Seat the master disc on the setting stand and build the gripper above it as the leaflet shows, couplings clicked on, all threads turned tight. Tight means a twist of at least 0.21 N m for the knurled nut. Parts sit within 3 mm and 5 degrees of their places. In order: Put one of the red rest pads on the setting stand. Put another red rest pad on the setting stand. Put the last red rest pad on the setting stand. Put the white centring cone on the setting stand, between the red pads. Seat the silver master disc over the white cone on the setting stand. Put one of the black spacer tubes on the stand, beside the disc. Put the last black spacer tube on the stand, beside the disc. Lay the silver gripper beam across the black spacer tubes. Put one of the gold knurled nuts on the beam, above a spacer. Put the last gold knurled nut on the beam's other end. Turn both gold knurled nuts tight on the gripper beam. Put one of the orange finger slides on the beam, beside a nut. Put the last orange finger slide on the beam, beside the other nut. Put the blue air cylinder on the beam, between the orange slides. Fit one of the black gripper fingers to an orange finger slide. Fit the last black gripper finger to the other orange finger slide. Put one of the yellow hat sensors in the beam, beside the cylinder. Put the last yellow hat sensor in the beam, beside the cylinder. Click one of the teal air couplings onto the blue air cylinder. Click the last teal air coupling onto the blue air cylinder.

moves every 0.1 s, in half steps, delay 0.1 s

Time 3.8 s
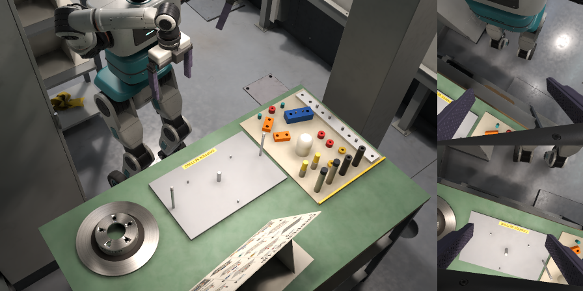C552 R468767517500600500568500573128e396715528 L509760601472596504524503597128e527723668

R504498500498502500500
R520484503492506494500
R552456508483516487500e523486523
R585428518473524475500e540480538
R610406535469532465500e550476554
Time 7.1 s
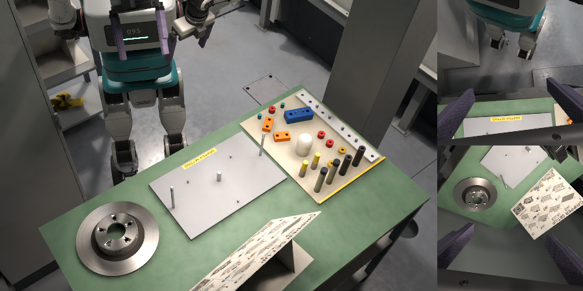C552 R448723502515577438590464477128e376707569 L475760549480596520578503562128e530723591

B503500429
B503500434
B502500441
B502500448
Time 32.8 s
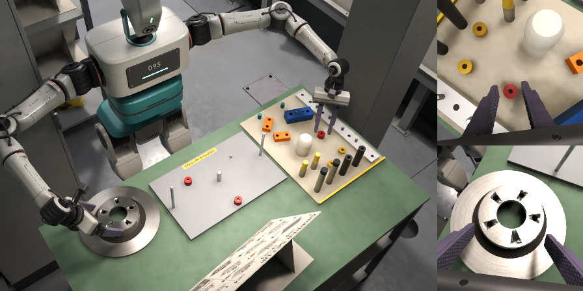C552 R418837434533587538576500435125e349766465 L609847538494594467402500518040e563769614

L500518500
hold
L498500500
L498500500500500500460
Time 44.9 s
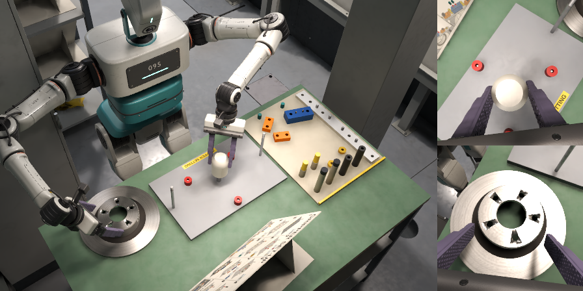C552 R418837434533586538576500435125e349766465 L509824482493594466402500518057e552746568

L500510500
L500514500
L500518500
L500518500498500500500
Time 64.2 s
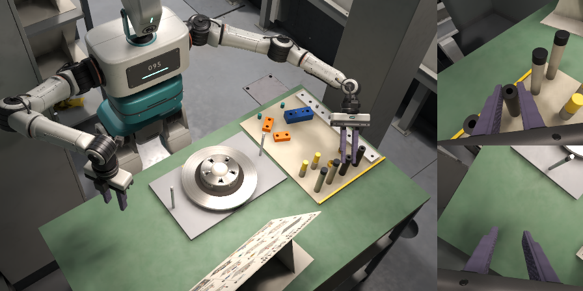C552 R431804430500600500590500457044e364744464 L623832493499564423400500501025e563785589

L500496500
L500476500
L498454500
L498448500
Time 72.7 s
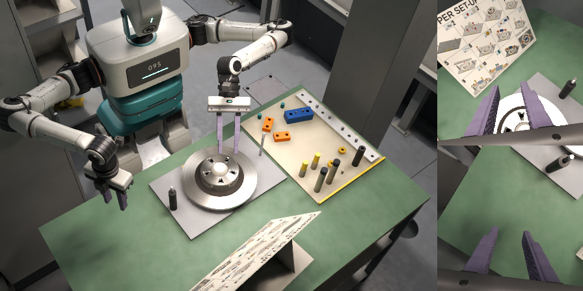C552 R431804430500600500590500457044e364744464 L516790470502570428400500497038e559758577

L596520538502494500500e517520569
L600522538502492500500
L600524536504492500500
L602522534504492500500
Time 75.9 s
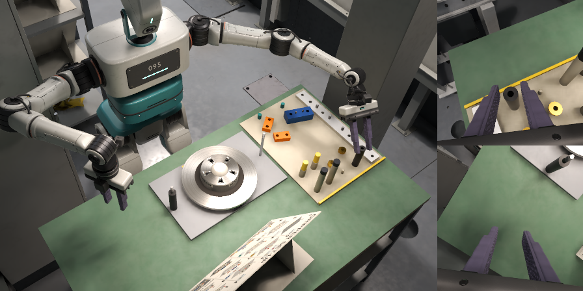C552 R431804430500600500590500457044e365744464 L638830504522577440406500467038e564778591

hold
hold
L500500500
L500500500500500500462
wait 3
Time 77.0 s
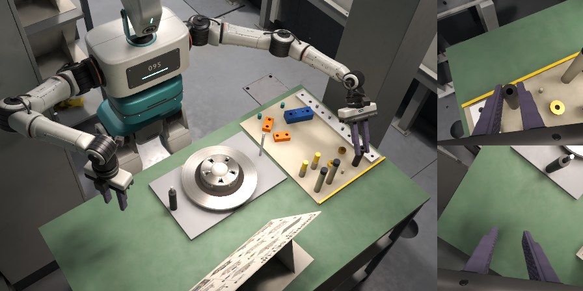C552 R431804430500600500590500457044e365744464 L638832504522577440406500467024e564780590

L498452500
L494458500500502500500
L474462501500506500500
R500500500e500498500 L444460504500512500500e502480558
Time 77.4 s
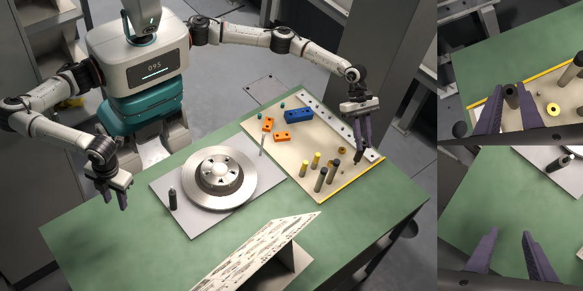C552 R431804430500600500590500457044e365744464 L638824504521577440406500467024e564776591

Re500496500 L416458508500516500500
L400460506498516502500
L394464504500518502500
L394466504500518502500
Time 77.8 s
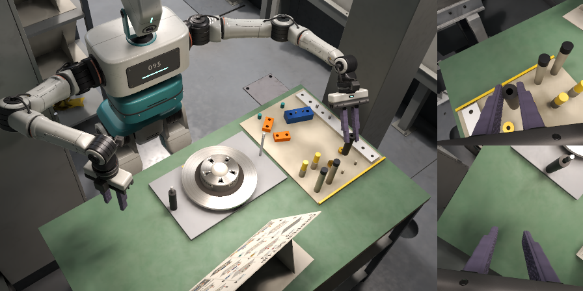C552 R431804430500600500590500457044e364744464 L621815505516576438403501476024e564773606

L394464506500518502500
L394464506500518502500
L394464506500518502500
L394464506500518502500
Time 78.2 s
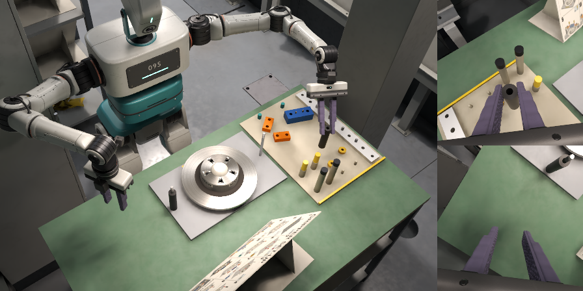C552 R431804430500600500590500457044e364744464 L598808507508577436401501489024e563771617

L394464504500518502500
L394464504500518502500
L394464506500516502500
L394464506500516502500
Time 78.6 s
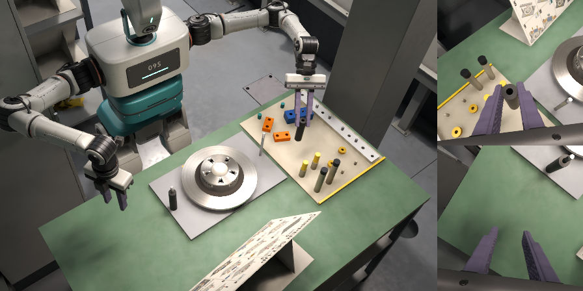C552 R431804430500600500590500457044e364744464 L576800508500577436400501501024e561771622

L396468506500518502500
L402474504500518502500
L424490503500516502500
L458508502500510500500
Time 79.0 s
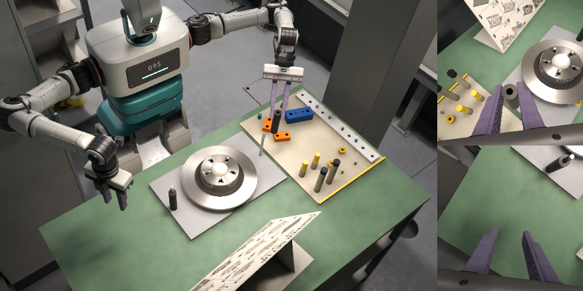C552 R431804430500600500590500457044e364744464 L553793510492577436401500513024e561769623

L482516501500506500500
hold
hold
hold
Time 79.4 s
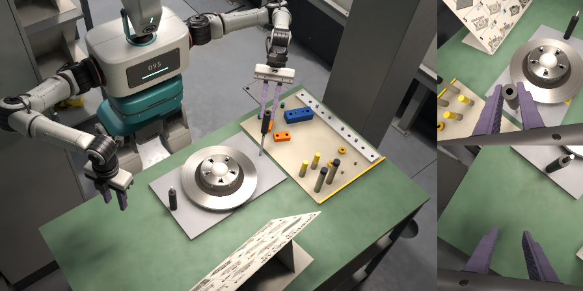C552 R431804430500600500590500457044e364744464 L547795510488577437402500518024e561770623

L502504500
L502510500
L500516500
L500518500
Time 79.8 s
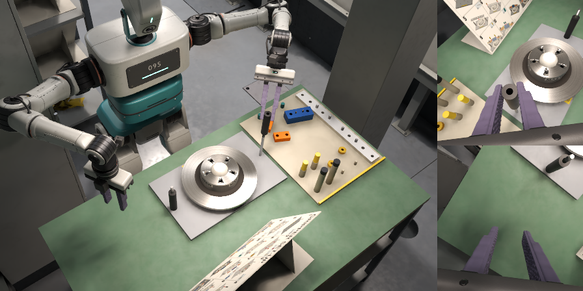C552 R431804430500600500590500457044e364744464 L548797510488577437402500518024e561770624

L500520500
L500524500
L500524500
L500522502
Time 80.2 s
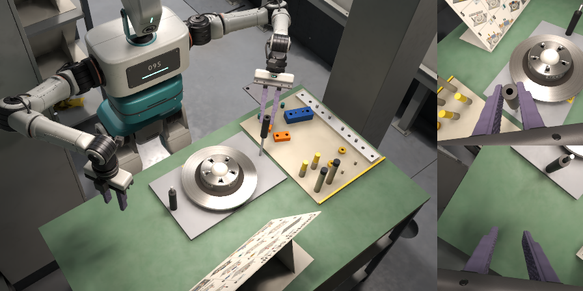C552 R431804430500600500590500457044e364744464 L547802510488577437402500518024e560771625

L500514500
L500504500
hold
hold
L500522500
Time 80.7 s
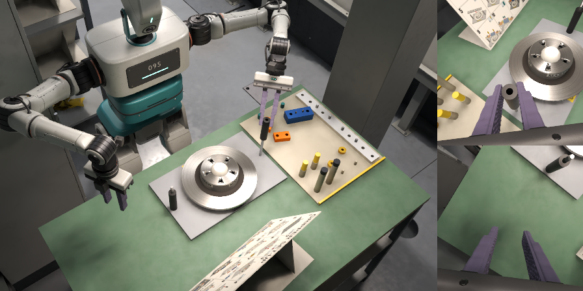C552 R431804430500600500590500457044e364744464 L548804510488577437402500518024e560772625

Re502500500 L500546500e496502510
L500558500
L500558500
L500562502
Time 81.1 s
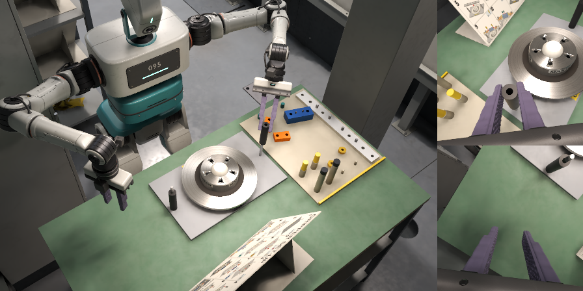C552 R431804430500600500590500457044e364744464 L548814510488577437402500518024e559773627

L500560502
L500556500
L500550500
L500534500
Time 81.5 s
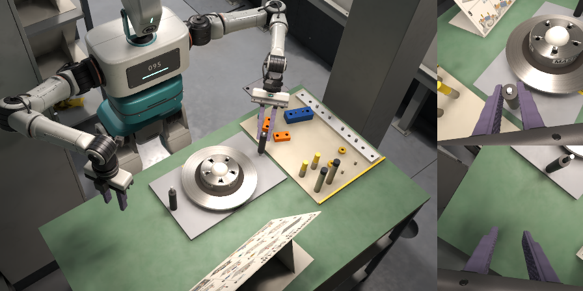C552 R431804430500600500590500457044e364744464 L547827510488577437402500518024e559775628

L500522500500500500510
hold
L500504500
hold
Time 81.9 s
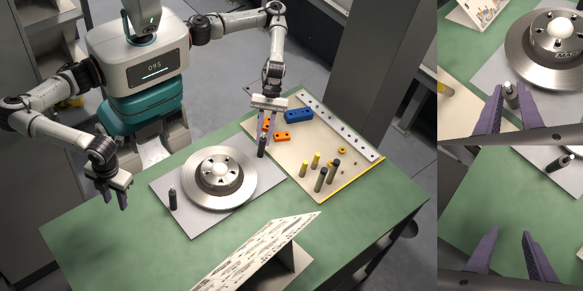C552 R431804430500600500590500457044e364744464 L547830510488576437402500518024e559776628

L502496500
L500472500
L500450500
L500448502502498500500
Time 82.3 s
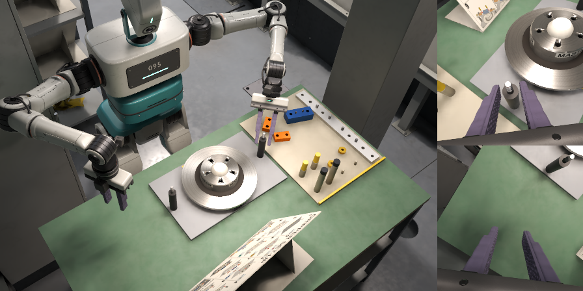C552 R431804430500600500590500457044e364744464 L548828510488577437402500518034e559776628

L504454504504496500500
L511446518506488502500
L522438537510480500500
L535456565512476499500
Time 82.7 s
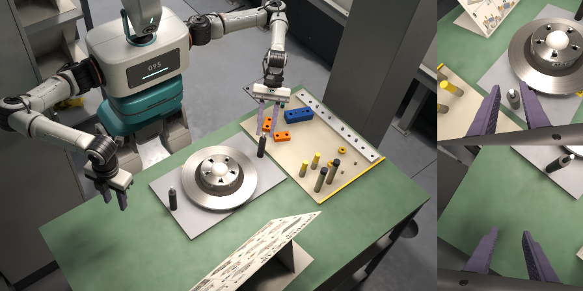C552 R431804429500600500590500457044e364744464 L549817512491578438401500514034e559774628

L548482584512476501525
L554504596512478501500
L554518596512480501500
L558526592512478501500
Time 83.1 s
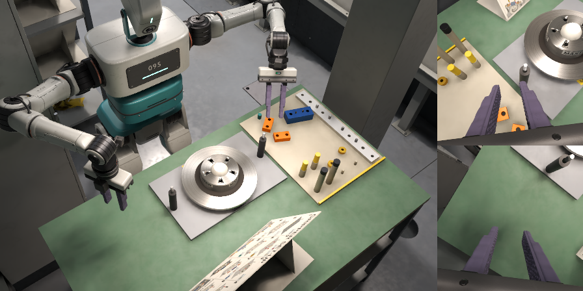C552 R431804430500600500590500457044e364744464 L558811529501583445400499496034e554773639

L566526585512478501500e466508547
L575528577512478501500e477510529
L585528564512478501500
L596528546512476501500
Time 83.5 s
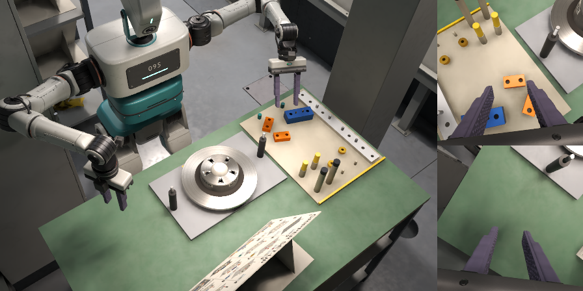C552 R431804430500600500590500457044e365745464 L573817548509588452402499480059e546775650

L601528530512476503500
L605528514512478503500
L606526502512480501500
L606524494510480502500e541494434
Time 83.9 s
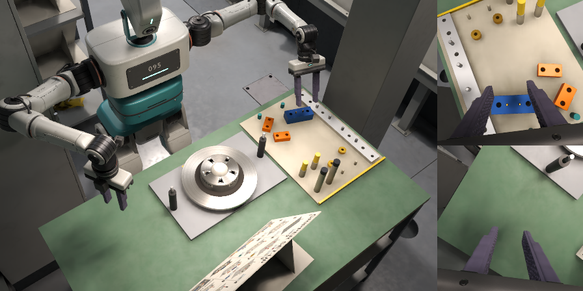C552 R431804430500600500590500457044e365745464 L595823555513592462407498463059e550775645

L606524490510478502500e541492428
Re500496500 L602534488510478502500e539492422
L590546488510478504500
L562548491508482502500
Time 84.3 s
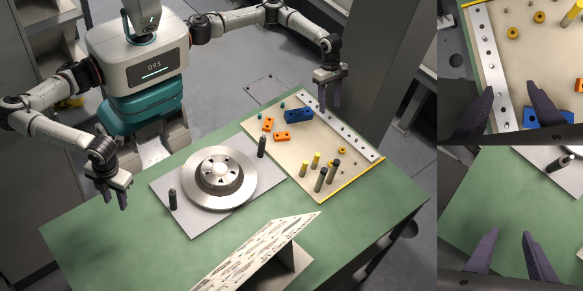C552 R431804430500600500590500457044e364744464 L617830554515595472414499449059e559774630

L530550495506486500500
L512530497
L504510498
hold
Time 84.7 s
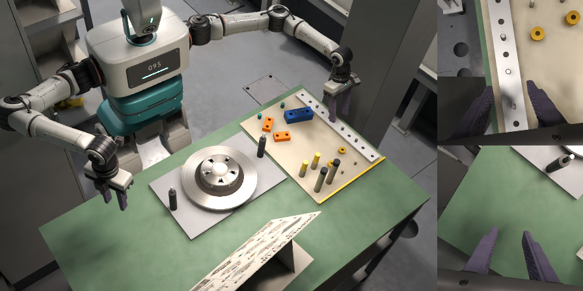C552 R431804430500600500590500457044e364744464 L626839552516596478420500440059e562775621

hold
hold
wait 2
L500498498
hold
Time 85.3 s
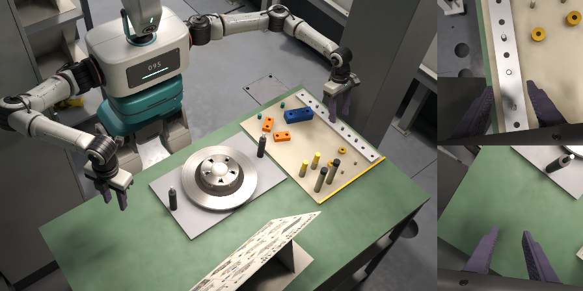C552 R431804430500600500590500457044e364744464 L626839552517596478420500440059e562775621

hold
hold
L498518500
L498534502
L498544502
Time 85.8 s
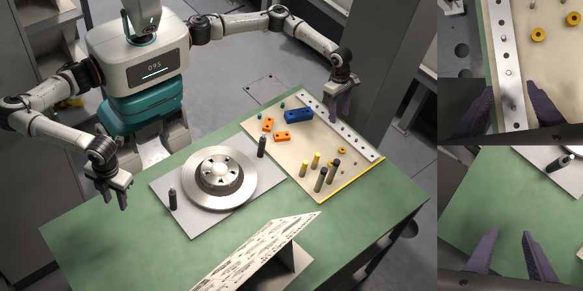C552 R431804430500600500590500457044e364744464 L626840552517596478420500440059e562775621

L498542500
L500536500
L500526500
hold
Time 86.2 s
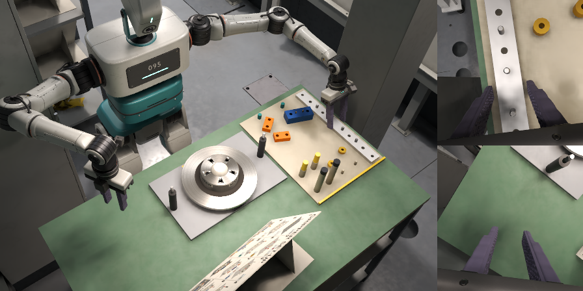C552 R431804430500600500590500457044e364744464 L626849552517596478420500440059e562777621

L500504500
hold
L500500500500498500460
L500498500500498500460
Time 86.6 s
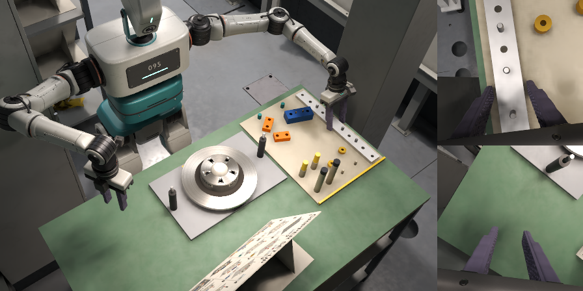C552 R431804430500600500590500457044e364744464 L626851552517596478420500440059e562777621

L500498500500500500460
hold
L500500500500500500460
L500500500500500500490
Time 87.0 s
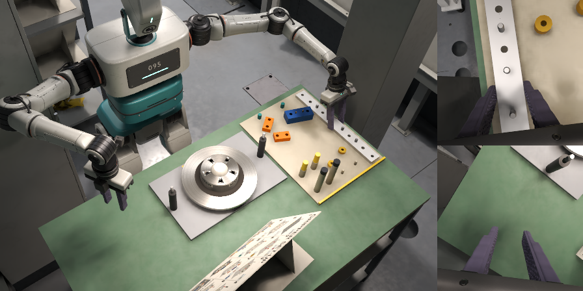C552 R431804430500600500590500457044e364744464 L626850552517596478420500440048e562777621

L500490500500502500490
L498470500500504500490
L496440496500510500500
L492414492500520500500
L481398487498526500500
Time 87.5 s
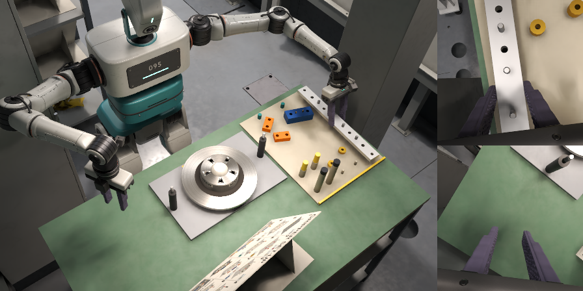C552 R431804430500600500590500457044e365744464 L625843552515596478417500445048e562776621

L469394479498532498500
L455400472498536498500
L442412462498536500500
L430426455500536500500
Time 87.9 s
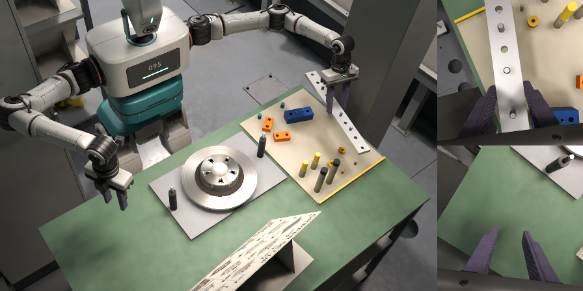C552 R431804430500600500590500457044e365744464 L615820546508596474404500471048e562771619

L420438449500536500500e501482488
L412450448498536500500e502484490
L406462444498536500500e501490488
L405474442500534500500e503492480
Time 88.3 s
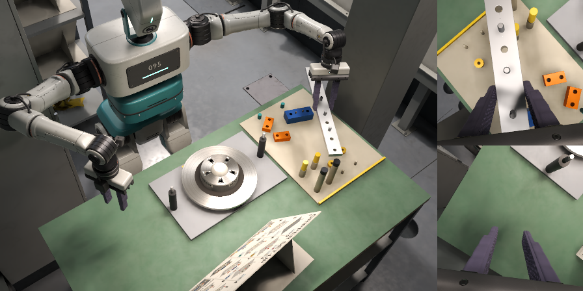C552 R431804430500600500590500457044e365743464 L599810537501596473400500495048e562769617

L405482442500530500500e505488472
L403488442498528502500
L403492442498528502500
L403494442500528500500
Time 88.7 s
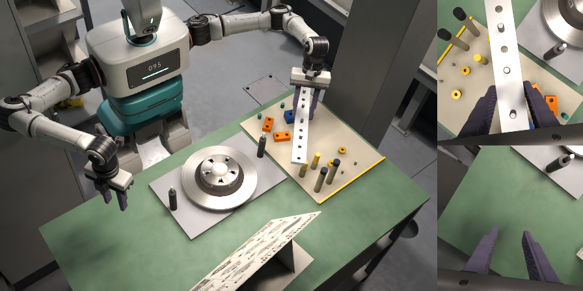C552 R431804430500600500590500457044e365744464 L578808524495596473402500518048e563767612

L403496442500528500500
L403496442498528502500
L404496444498528502500
L404496444500528500500e497488440
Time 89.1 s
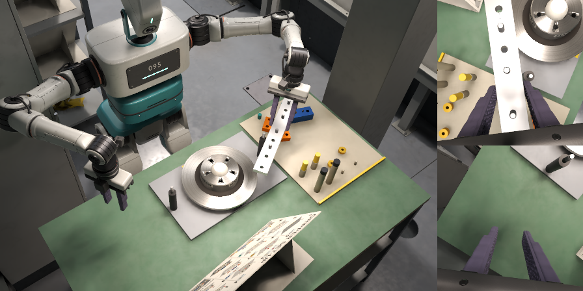C552 R431804430500600500590500457044e365744464 L557808511489596475408500539048e564766602

L403496442500528500500e493484432
L405496442498528500500e491490432
L406496444498528500500e487492428
L406496444498528502500e481490423
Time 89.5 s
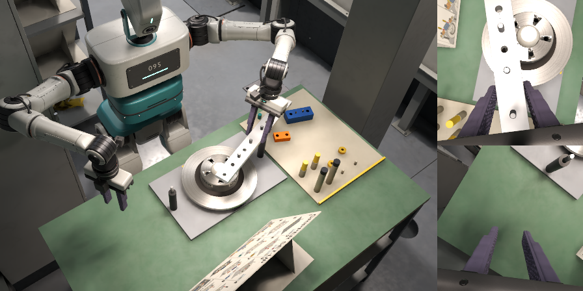C552 R431804429500600500590500457044e365744464 L536808499484596478418500558048e563764587

L406498444500528502500
L408500446498526500500
L414506450498526500500
L434512463498522500500
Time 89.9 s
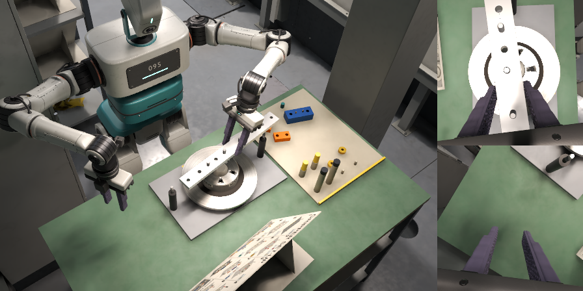C552 R431804429500600500590500457044e365744464 L515809487480596482432500574048e557762569

L465518481498514500500
L490516494498506500500
hold
hold
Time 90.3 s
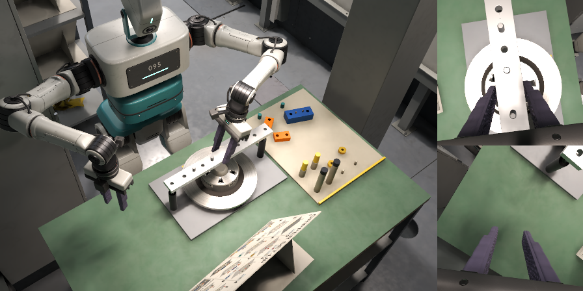C552 R431804430500600500590500457044e365744464 L509813483478596483440500580048e553764561

L500496502500500500500
hold
L500498500
L498500500500500502500
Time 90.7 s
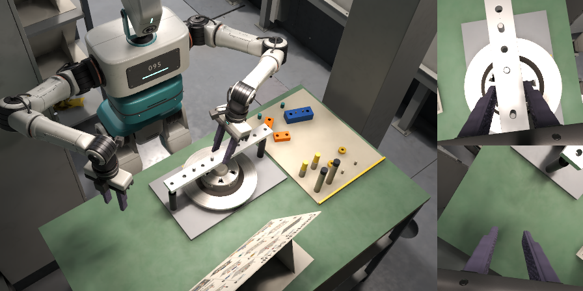C552 R431804429500600500590500457044e364744464 L509814483478596483440500580048e553764561

L498504500
L500508500
L500512502
L498516502
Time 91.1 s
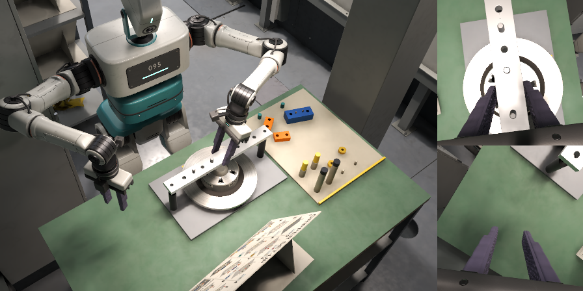C552 R431804430500600500590500457044e364744464 L508816483477596484440499580048e554766561

L500518500
L500518500
L500518502
L500518502
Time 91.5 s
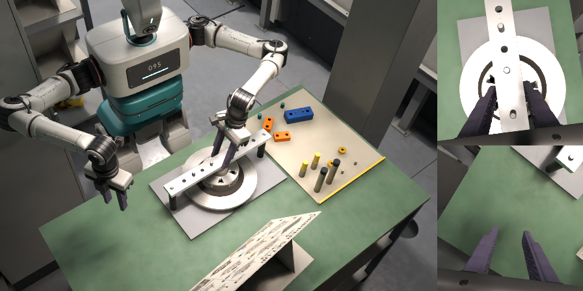C552 R431804430500600500590500457044e364744464 L508821483477596483440500580048e554768561

L500520502
hold
hold
L504510498
L506500496
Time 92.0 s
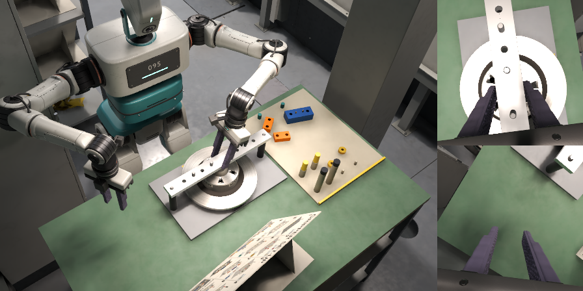C552 R431804430500600500590500457044e364744464 L508821483478596483440500580048e554768562

L506498500
L506498506
L500498506
L494498504
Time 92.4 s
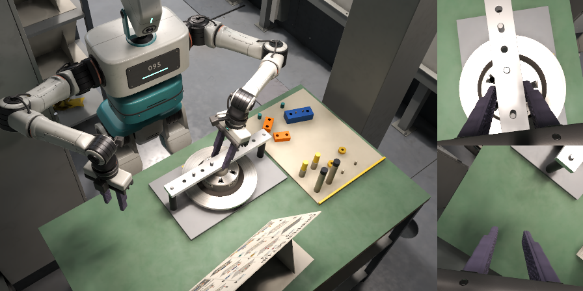C552 R431804429500600500590500457044e364744464 L508821483477596483440499580048e554768562

L492498500
L496494492
L502494494
L506494494
